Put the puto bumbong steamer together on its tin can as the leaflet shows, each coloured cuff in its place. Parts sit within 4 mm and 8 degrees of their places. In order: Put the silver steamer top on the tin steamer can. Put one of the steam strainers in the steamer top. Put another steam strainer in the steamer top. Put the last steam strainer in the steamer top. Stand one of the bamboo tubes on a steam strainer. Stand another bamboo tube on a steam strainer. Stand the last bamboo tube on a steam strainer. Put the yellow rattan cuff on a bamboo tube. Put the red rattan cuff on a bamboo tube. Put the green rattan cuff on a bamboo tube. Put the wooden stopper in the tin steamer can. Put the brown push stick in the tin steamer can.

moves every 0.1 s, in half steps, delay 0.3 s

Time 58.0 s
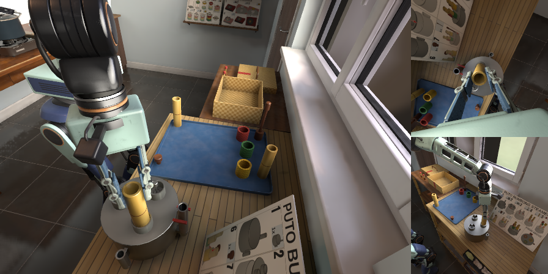C541 R468586304505599490408501460035e438492391

R501486498
R501460498
R508434506
R521418516500496500500
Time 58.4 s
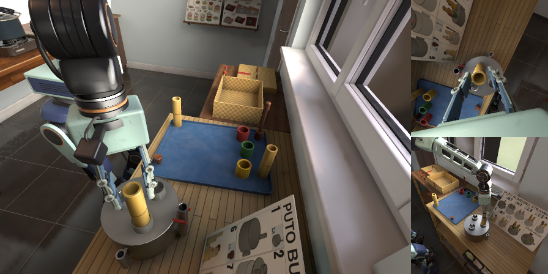C541 R468586305505599490408501460048e438492391

R543428530498492499500
R564458544496488499500
R580488556496484499500
R589510561497482498500
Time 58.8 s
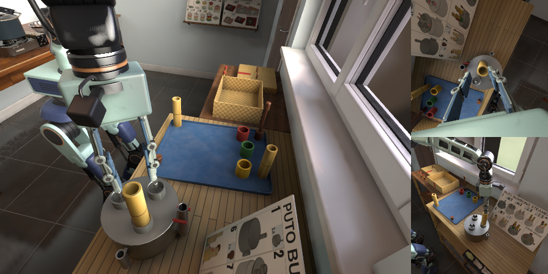C541 R471572306506599490409501458048e436488394

R587522561495480496505
R587528561494476495500
R587526561494474495500
R586526558494474495500e526510532
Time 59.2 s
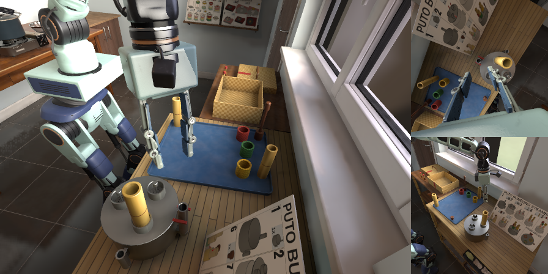C541 R488570318509599487415501448048e439486401

R588526560494472495500
R587524561495472494500
R587526561493472492500
R585526560494474491500
